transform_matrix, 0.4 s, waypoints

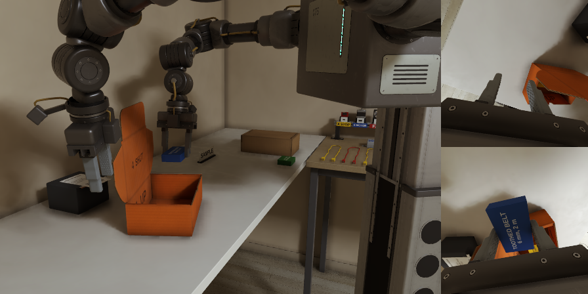R 474 -246 928, 8 15 -99, -94 35 -2, 58. L 622 128 982, -4 -22 -97, -19 -96 22, 48. Base. Camera 493 782 1191, -15 -96 -23, -99 15 0
right matrix: -0.338 -0.938 0.076 0.474 -0.926 0.346 0.148 -0.246 -0.166 -0.021 -0.986 0.928; gripper: 0.058
left matrix: 0.980 -0.195 -0.041 0.622 -0.199 -0.955 -0.219 0.128 0.003 0.223 -0.975 0.982; gripper: 0.048
base: 0.000 0.000 0.000

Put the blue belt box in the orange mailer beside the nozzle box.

right matrix: -0.221 -0.974 0.043 0.488 -0.960 0.225 0.166 -0.146 -0.171 -0.005 -0.985 0.920; gripper: 0.055
left matrix: 0.980 -0.195 -0.042 0.622 -0.199 -0.955 -0.220 0.129 0.003 0.223 -0.975 0.982
